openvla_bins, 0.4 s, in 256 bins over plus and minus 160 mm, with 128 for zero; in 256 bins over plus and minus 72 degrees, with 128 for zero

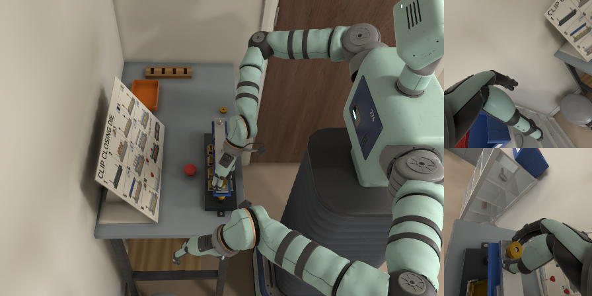R 5 109 1262, -5 60 80, -61 61 -50, 36, tips 12 15 104, 20 63 105, 6 63 105. L -50 251 908, -5 61 79, 100 1 6, 81, tips 13 10 103, 18 -89 104, 3 -90 105. Base. Camera 1195, 5 -61 -79

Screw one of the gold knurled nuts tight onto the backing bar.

127 128 128 130 98 90 112 128 128 128 128 128 128 128 128 128 128 129 128 128 128 128 255 128 128 128 128 128 128 128 128 128 128 128 128
